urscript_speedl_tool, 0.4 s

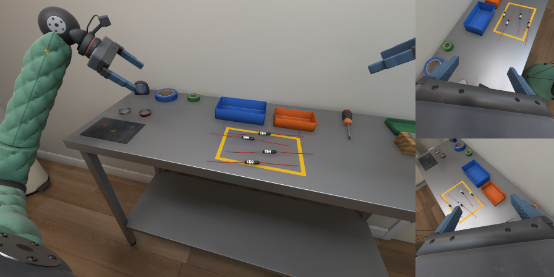R 426 130 489, -51 63 59, 71 -8 70, 110. L -230 205 608, 73 66 18, 2 25 -97, 110. Camera 418, 0 60 80, 100 0 0

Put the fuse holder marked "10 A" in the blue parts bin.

speedl(in_tool([-0.041, -0.154, 0.162, 0.04, 0.01, 0.02]), a=5) # right
rq_move(0) # right
speedl(in_tool([0.000, 0.000, 0.000, 0.00, 0.00, 0.00]), a=5) # left
rq_move(0) # left
